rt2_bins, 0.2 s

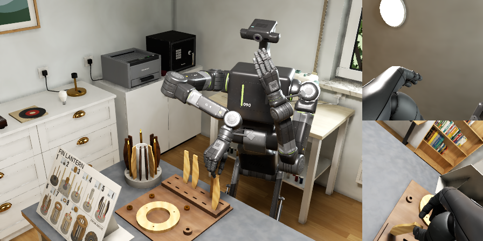R 488 -51 1049, 2 -1 -100, 93 -36 2, 8, tips 15 30 124, 15 63 125, 7 43 74, -10 40 66, -22 39 59. L 222 39 1453, -58 -62 53, -65 -4 -76, 96, tips 15 12 123, 21 -106 124, 4 -106 125, -13 -107 122, -28 -104 102. Base. Camera 1668 295 1885, -83 -35 -44, -39 92 0

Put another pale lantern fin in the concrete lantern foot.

0 128 128 121 128 128 128 234 128 128 128 128 128 128 128 128 128 128 128 128 128 128 128 128 128 128 128 128 128 0 128 128 128 128 128 128 128 128 128 128 128 128 128 128 128 128 128 128
